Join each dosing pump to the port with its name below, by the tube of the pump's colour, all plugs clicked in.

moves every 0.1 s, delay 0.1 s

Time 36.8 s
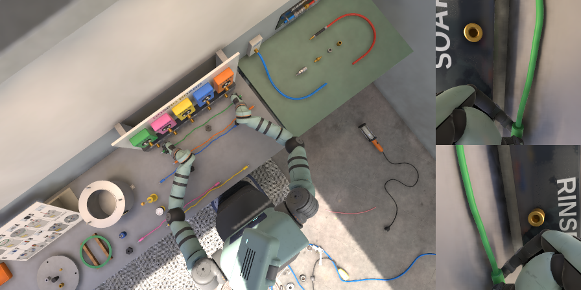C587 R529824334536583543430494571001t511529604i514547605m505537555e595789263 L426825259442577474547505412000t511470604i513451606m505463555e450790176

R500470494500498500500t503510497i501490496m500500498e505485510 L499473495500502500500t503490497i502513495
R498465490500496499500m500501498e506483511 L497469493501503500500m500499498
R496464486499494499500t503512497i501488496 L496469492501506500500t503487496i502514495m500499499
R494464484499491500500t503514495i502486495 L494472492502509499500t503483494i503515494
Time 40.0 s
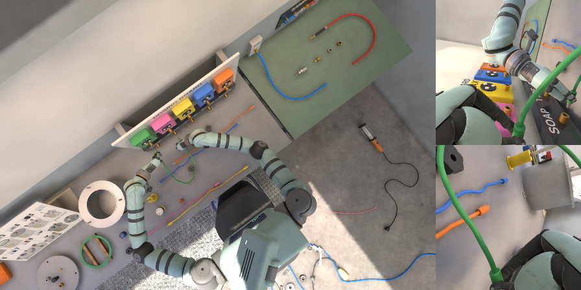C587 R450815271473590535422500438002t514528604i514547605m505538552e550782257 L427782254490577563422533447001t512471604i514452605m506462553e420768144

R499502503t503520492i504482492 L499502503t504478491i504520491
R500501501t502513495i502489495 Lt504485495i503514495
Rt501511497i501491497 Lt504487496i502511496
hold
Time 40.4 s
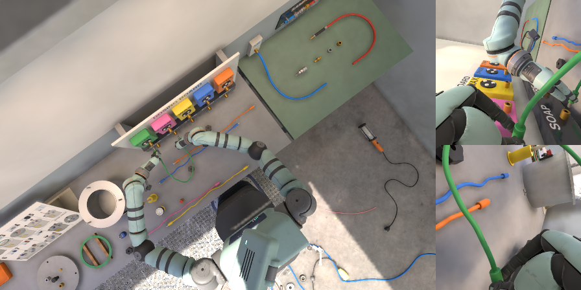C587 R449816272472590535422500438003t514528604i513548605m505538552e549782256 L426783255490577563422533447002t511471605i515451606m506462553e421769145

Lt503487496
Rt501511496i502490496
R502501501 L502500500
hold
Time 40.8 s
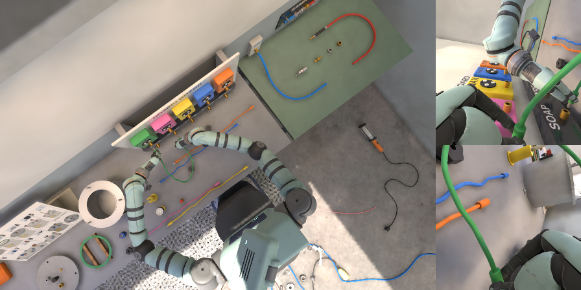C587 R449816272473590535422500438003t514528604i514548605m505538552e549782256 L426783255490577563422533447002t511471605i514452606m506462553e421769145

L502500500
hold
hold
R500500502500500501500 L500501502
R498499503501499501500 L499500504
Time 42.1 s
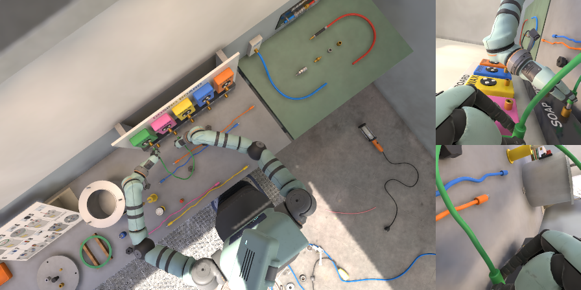C587 R448815274471589536422500437003t512528604i514548605m505538552e548781256 L425782257490578562422532447002t511471605i514452606m506462553e421768147

hold
L501501500
L500500502
L499500503
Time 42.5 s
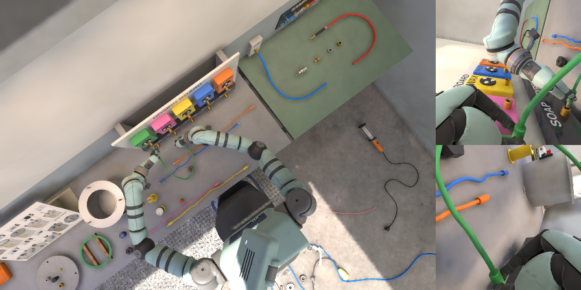C587 R449815274471589536422500437003t512528604i514548605m505538552e549781257 L425783257490578562422532447002t511471605i514452606m506462553e421768148

R501501500
hold
hold
hold
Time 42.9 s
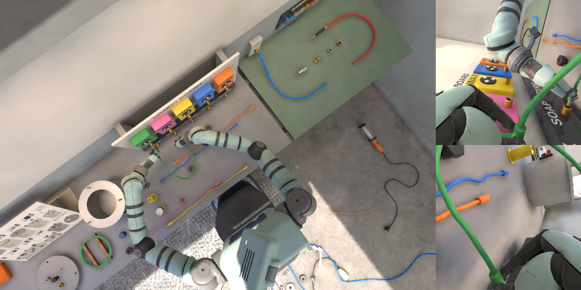C587 R449815274471589536422500437003t512528604i514548605m505538552e549781256 L424783257490578562422532447002t511471605i514452606m506462553e421768148

hold
R501501501
R500501501
R499500502
R498500503
hold
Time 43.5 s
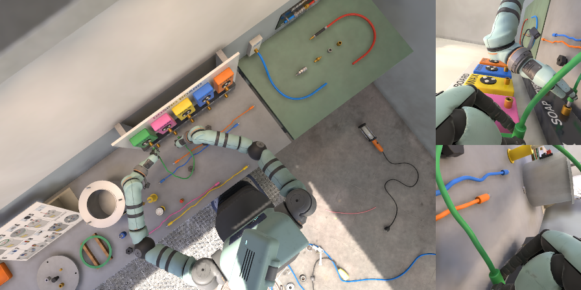C587 R448815274471589536422500437003t512528604i514548605m505538552e548781256 L424783257490578562422532447002t511471605i514452606m506462553e421768148

L501501500
R501501501
hold
hold
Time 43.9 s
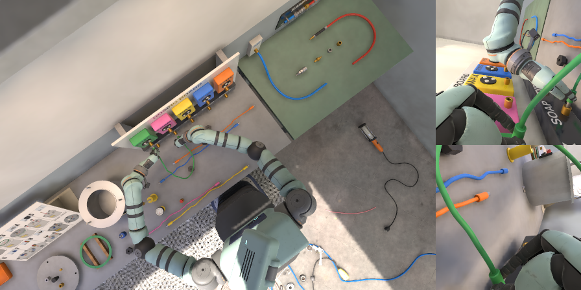C587 R448815275471589536422500437003t512528604i514548605m505538552e548781256 L424783257490578562422532447002t511471605i514452606m506462553e421768148

hold
R499500500499503499500 L501500501499497499500
R498500500498506498500 L502500502499494499500
R497500502499505499500 L500500503
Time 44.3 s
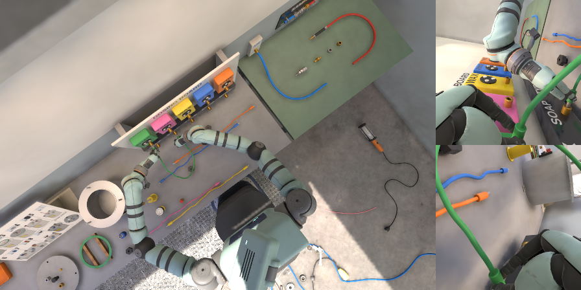C587 R448815275473589536420500440003t512528604i514547605m505538552e547780256 L424783258488578561424532444002t511471605i514452606m506462553e421768148

R497501504t501512496i501491497 L499501504
R497502505t501514495i502489496 L498501505t503485495i502512496
R497502506t501516494i502486495 L497502506t502483494i502514495
Rt500518493i502483493 Lt502480492i502517493
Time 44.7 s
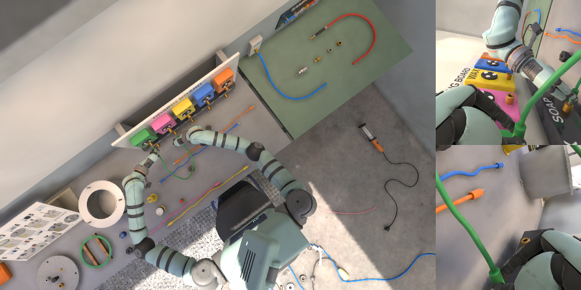C587 R447815275475590536418500442002t513528604i515548605m505538552e545779255 L424782259487578561425532443002t513471605i514451606m506462553e421768150

Rt500520492i502480491 Lt502479491i503520491
Rt501522491i502478490 Lt502477490i504522490
Rt501523490i501478489 Lt503475489i505524489
L499502502t502475489
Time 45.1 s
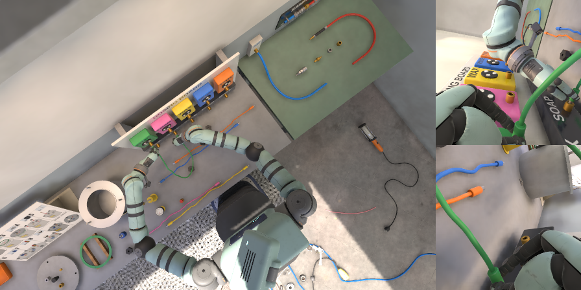C587 R446815276475590536418500442001t513529604i515547605m505538552e545779255 L424782259487578561425532442001t513470604i514451606m506462553e421768150

Li504524488
hold
hold
hold
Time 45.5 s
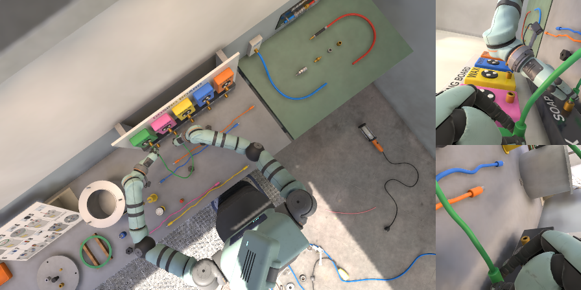C587 R446815276475590536418500442001t513529604i515547605m505538552e545779255 L424782259487578561425532442001t513470604i514452606m506462553e421768150

R500501502t501519493i502482492 L501502501t502480492i503519492e496488501
R501501501t500507498i500493498 L502501500t501492498i501508498
R501501500t500499500i501500500 L502501499t501500500i501500500
R502501499i501501500 L503501499t501501500i501499500
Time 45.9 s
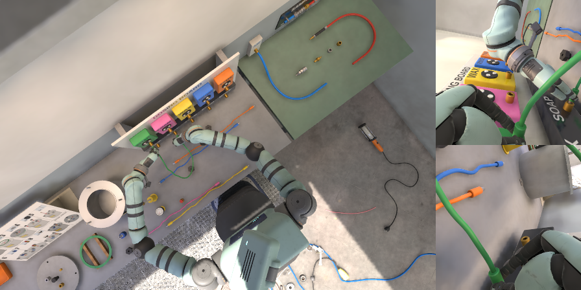C587 R446815276475590536418500442002t512528604i514548606m505538552e545779256 L424782259487578561425532442002t512471605i513451606m506462553e420767149

R505504496t500499500i500502500 L505503495t500501499i500499499
R507506492t501498500i500502500 L509505491t500502499i499498499
R509506489t501496500i500505500m500500501 L511505488t500504500i499495500m500500501
R509505490t501496500i499505500m500499504 L510504489t501504500i499495500m500501504
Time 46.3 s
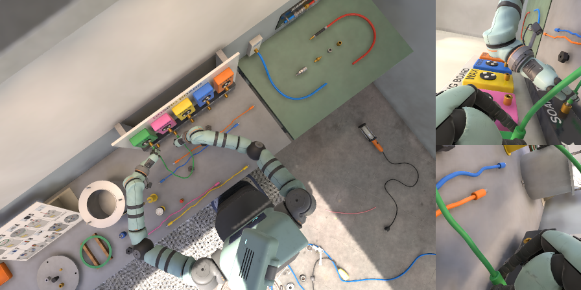C587 R448816274475590536418500442007t512525604i515551606m505538552e549782256 L426784257487578561425532442006t512474604i514449605m506462553e420767145

R506504494m500498506 L506504494t501502500m500501503
R502502498499500500500t500501500m500499506 Li500499500m500501506
Ri499500499m500500505 L501501500m500500504
Rt500503500i499495499m500500504 Lt500497500i500503500m500500506
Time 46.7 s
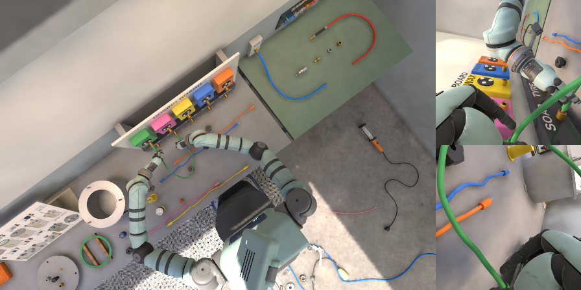C587 R450817271475590536418500442010t513523604i514555606m505536559e550783256 L428785254487578561425532442010t513477604i513445606m506464558e420768143

R501501500t500505500i500494500m500500503 Lt500495500i500506500
Rt500505500i500496500 Li500506500
Rt500505500i501495500 Lt500496500i501506500
Rt500504500i501495500 L501501500t500496500i501506500
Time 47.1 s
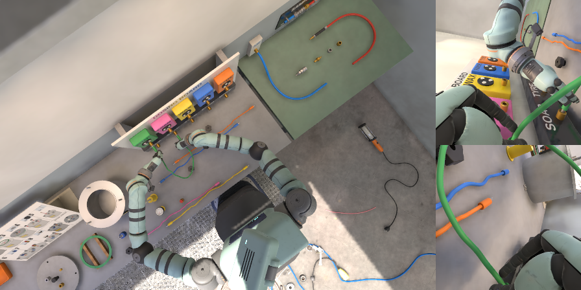C587 R450817271475590536418500442003t513528605i513550605m505536562e550783256 L428784254487578561425532442003t513472604i513450606m506463562e420768143

Rt500505500i501495500 Lt500496500i501506499
Rt500505500i500495500 Lt500496500i501506499
Rt499506500i500494499 Lt500495500i501506499
Rt500508499i501494498 Lt500495500
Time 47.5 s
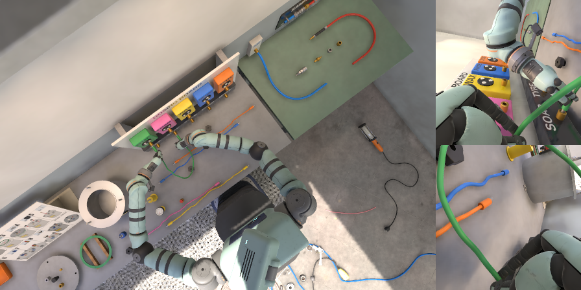C587 R450817271475590536418500442000t513530605i514546606m505536562e550783256 L428784254487578561425532442000t513470605i514454606m506463563e420768143

Rt500503499i501495499 Lt499493499i500503499
Rt500510497i501491497m500500499 Lt500492497i501509497m500500499
Rt501515495i502486495m500500498 Lt500487496i502515495m500500497
Rt501519493i503482493m500500497 Lt501482493i503518492
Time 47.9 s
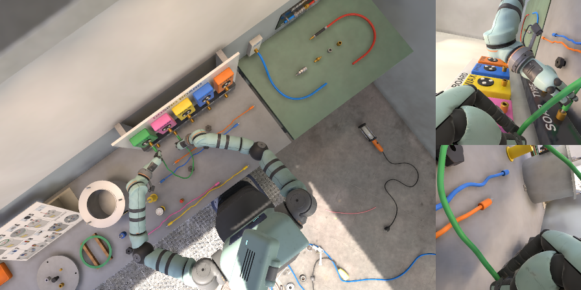C587 R450817271475590536418500442000t513531606i514545606m505536562e550783256 L428784254487578561425532442000t513470606i514455606m506463562e420768143

R499498501i503483493m500500497 L499498501m500500497
R498495502m500500497 L499495502i503518493m500500497
R499496502m500500497
Lm500500497
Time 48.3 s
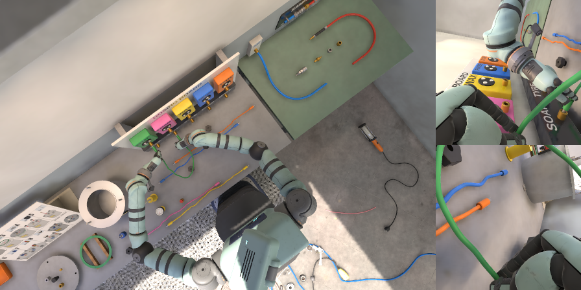C587 R450816271475590536418500442000t514531606i515545606m505536558e550783257 L428783254487578561425532442000t514469605i514455606m506463558e420767144

Rm500500497
Lm500500497
Rm500500498 L499500502
R499501503m500501498 L499500503m500500498
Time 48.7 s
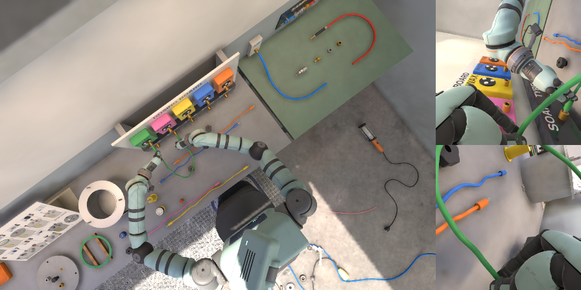C587 R450816271475590536418500442000t514531606i515545606m505537555e550782257 L427783254487578561425532442000t514470605i514456606m506463554e420767144

R498501504 L498500504m500499498
R496501506 L497501506
R495501509 L495502508
R494502510m500500499 L494503510
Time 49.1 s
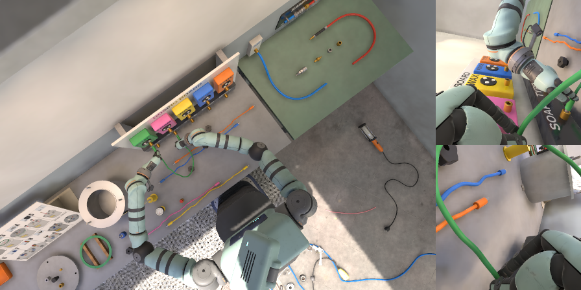C587 R449815272475590536418500442000t515531606i515544606m505538553e548781256 L427782255487578561425532443000t514470605i514457606m506462553e420767146

R493504512 L493503511
R492504514 L491504513
R492504514 L491504513
R493503512 L492503511
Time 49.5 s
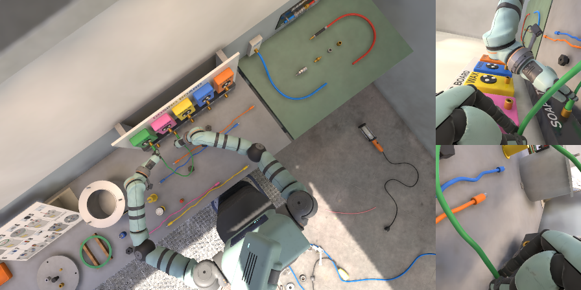C587 R448815274475590536418500442000t515531605i515544606m505537552e546780256 L426782256487578561425532443000t514470605i515457605m506462552e421767148

R493504511
R495504509 L494504508
R497504506 L495504506
L495504506500500500500
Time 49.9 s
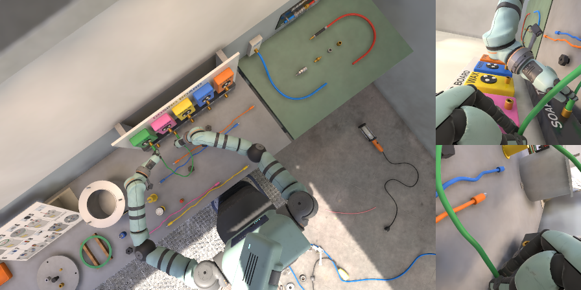C587 R449815274475590536418500442000t516531605i515544606m505537552e546780256 L426782257487578561425532442000t514470605i515458605m506462552e421767148

hold
hold
R497503506 L496503505
R497503505 L497503504t500482494
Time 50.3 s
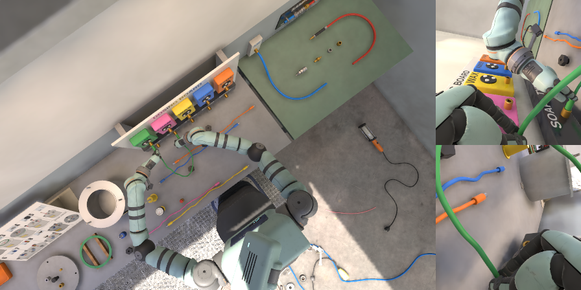C587 R449815274475590536418500442000t516532605i515544606m505537552e547781256 L427782256487579561425532442000t514470605i515458605m506462552e420767147

R498503503t498511496i500490496m500500502 L498502503t500488496i501508497m500501502
R500501501t497499498i499503499m500500505 L500501501t499500499i499495500m500502506
R501501500t497491499i498512500m500498507 L501501500t499508499i498486500m500500507
R501500500t498490500i499514500m500499507 L502500499t499510499i498485499m500499506
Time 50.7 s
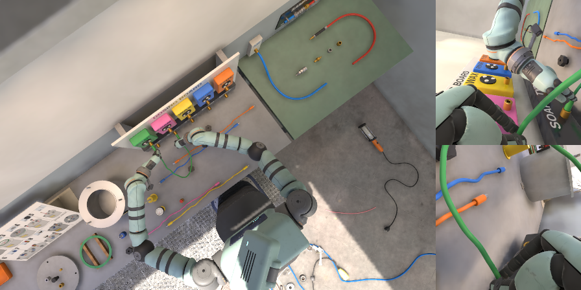C587 R449816273475590536418500442001t514529604i514547605m505537557e548781256 L426783256487579560425532442001t514472605i514453605m506464558e420767146

R502498499t498490500i499513500m500500505 L504498498t498509499i498488499m500500505
R504495497t499496500i499505500m500500502 L505495496t499504500i499495500
R506491494t500499500i500501500m500500501 L506491494500499500500
R507488494501502500500t500501500i500499500 L506487492500498500500t500499500i500501500
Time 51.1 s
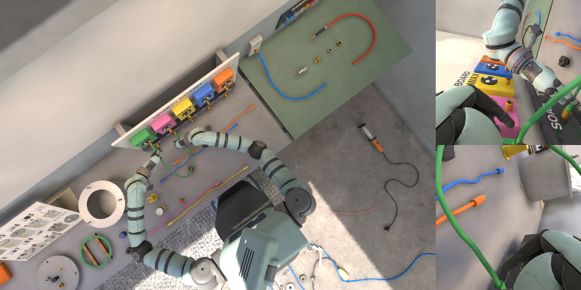C587 R450813272475590536418500442014t513521605i513558605m505536562e550782257 L428780255487579560425532442014t513479604i512442605m506464562e419765144

R510486494501505500500i500499500 L505486490499496500500t500499500i500501500
R513484493500508500500 L505486487498493500500
R517486492501511500500 L505487483497489501500
R520489493502515500500 L504490480497485501500
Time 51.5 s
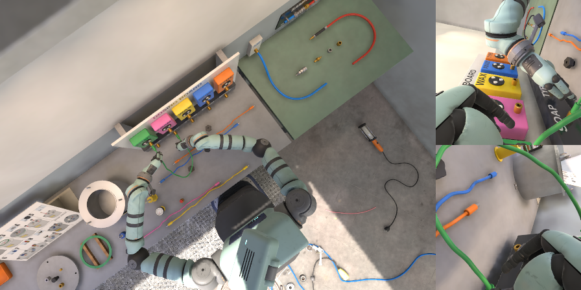C587 R455806269479589540412501452013t513521605i513557605m506536562e555782260 L429774249480580556432530433013t513479604i512442605m506464563e416758137

R523492496502517501500 L503496479497483500500
R525495499501518501500 L501501480496483500500
R527499503501519500500e512505502 L499508482496482500500
R528503508502519500500 L497514484496482500500
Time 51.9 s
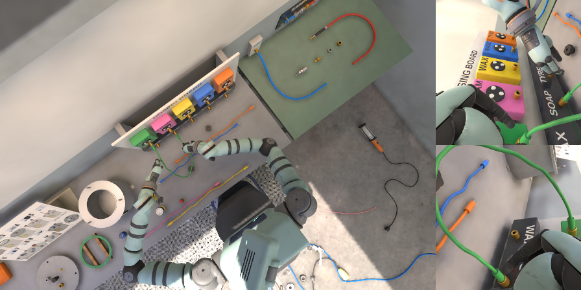C587 R466803268490588547403501478013t513521605i513557605m506536562e563786261 L428774240466582545452526416013t513479604i512443605m506464563e415752130

R529505511502518500500 L496519484496482501500
R531506513502518500500 L496522485496481501500
R532507514502519500500 L496523485496481501500
R531507514502519501500 L495523485497481501500
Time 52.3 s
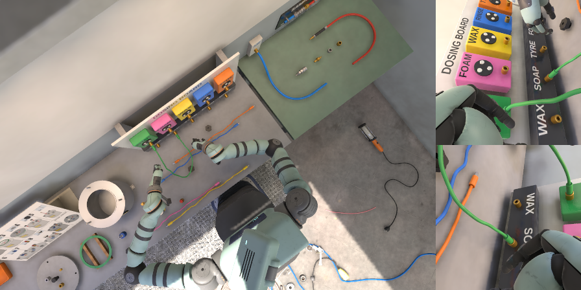C587 R480805274503587550400501506013t513521605i513557605m506536562e571791260 L425783232454584529477520405013t513479604i512443605m506464563e416757128

R531507514502519500500 L495523486497482500500
R531507514502519500500 L495523485496482500500
R531507514502519500500 L495523485496482501500
R531507514502519500500 L495524485496481501500
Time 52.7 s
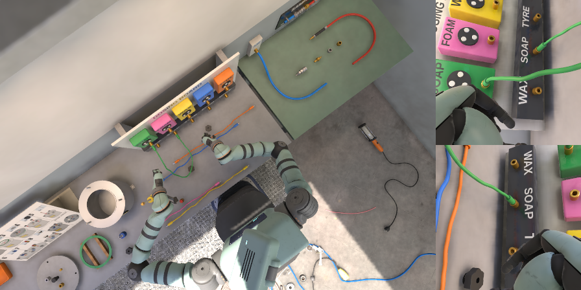C587 R494808279517585549406499534013t513521605i513557605m506536562e579796257 L422793225448585512503515401013t513479604i512443605m506464563e417763129

R531507515502518500500 L495524486496481501500
R531507515502518500500 L494523486496482501500
R531508515502519499500 L494523485496482501500
R531507514503519499500 L495524485496482500500
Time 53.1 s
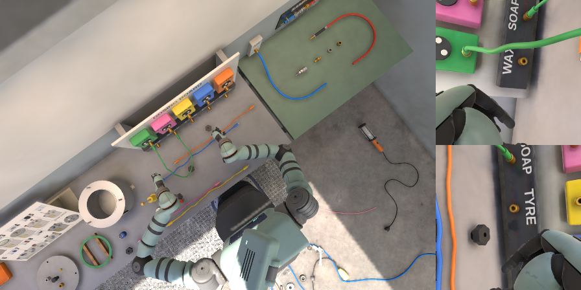C587 R508810286530584545419498558013t513521605i513557605m506536562e584801253 L420803218447584492531510405013t513479604i512443605m506464563e420770131

R530507514503518500500 L496523487496483501500e503508512
R527508513502516500500 L498522490496484501500
R521510510501513500500e500503496 L504521497497487500500
R516511507501510500500 L510519503498491500500
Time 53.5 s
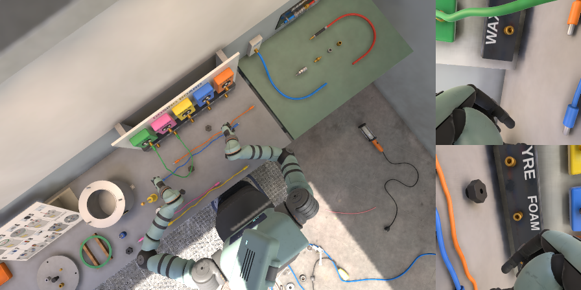C587 R520813291540583539435495576013t513521605i513557605m506536562e588804249 L419812214450583475552506415013t513478604i512443605m506464563e423777136

R510512504501506500500 L514516508499495501500
R504511502 L516513511500497501500
R501508501 L514509510500499500500
R500506500 L510506507
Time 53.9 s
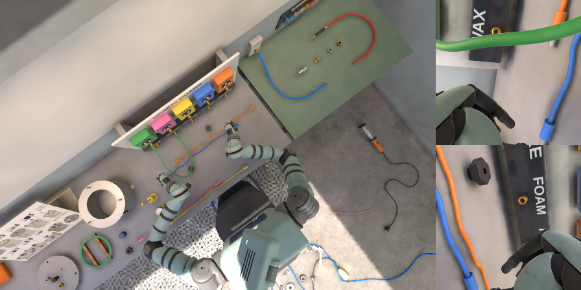C587 R523817292542583538439495579013t513521605i513557605m506536562e590804249 L425817218451583472556505417013t513478604i512443605m506464563e427784143

L505504503
hold
L500501500
L500501500
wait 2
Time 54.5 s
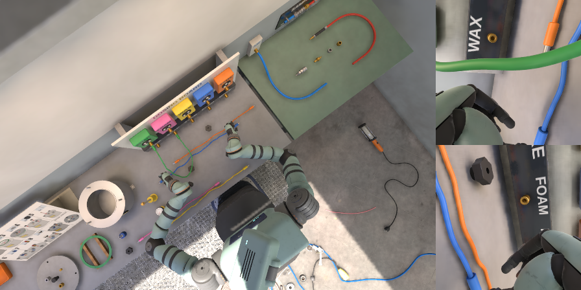C587 R522817292542583538439495579013t513521605i513557605m506536562e590804249 L427818218451583472556505417013t513478604i512443605m506464563e428785144

hold
L499502499
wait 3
R502506502 L497505499500499500500
R504511504 L495510498500498500500
